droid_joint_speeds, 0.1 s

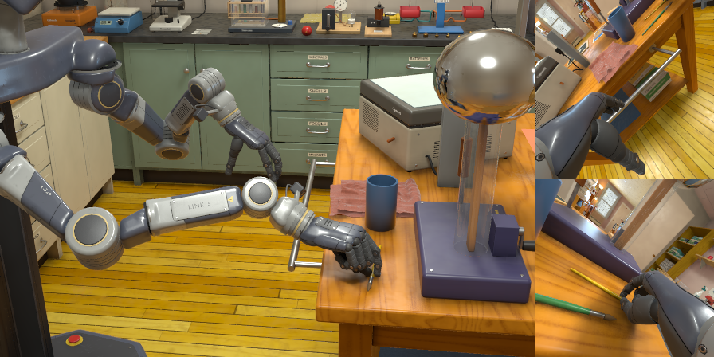R joints 4 69 -55 43 10 -43 46, 800 -71 783, 44 0 -90, 90 0 44, 0, tips 18 57 117, 21 71 126, 5 33 87, -9 35 63, -20 35 59. L joints 67 52 -59 120 44 -98 24, 446 278 797, 0 0 -100, -100 0 0, 96, tips 15 12 123, 21 -106 124, 4 -106 125, -13 -107 122, -28 -104 102. Torso joints 375. Camera 1026 -1167 1463, -32 86 -40, 94 34 -2

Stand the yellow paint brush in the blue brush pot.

[0.24, -0.17, -0.01, 0.50, -0.24, -0.36, 0.19, 1.00, 0.000, 0.000, 0.000, 0.000, 0.000, 0.000, 0.000, 0.000, 0.000, 0.000, 0.000, 0.000, 0.000, 0.000, 0.000, 0.00, 0.01, 0.01, 0.00, 0.01, 0.00, 0.00, 0.00, 0.000, 0.000, 0.000, 0.000, 0.000, 0.000, 0.000, 0.000, 0.000, 0.000, 0.000, 0.000, 0.000, 0.000, 0.000, -0.003]
